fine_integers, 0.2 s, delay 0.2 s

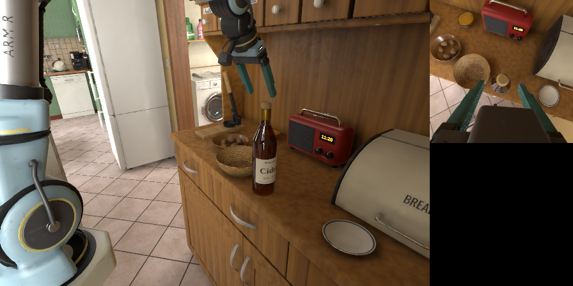R 632 -428 335, 41 -25 -88, -53 -85 0, 65. Camera -47 -488 476, 88 26 -40, 26 -96 -5
63170,-42832,33489,28107,-7984,7135,6483

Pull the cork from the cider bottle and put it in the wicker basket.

64593,-44022,29631,28074,-7974,7226,1904
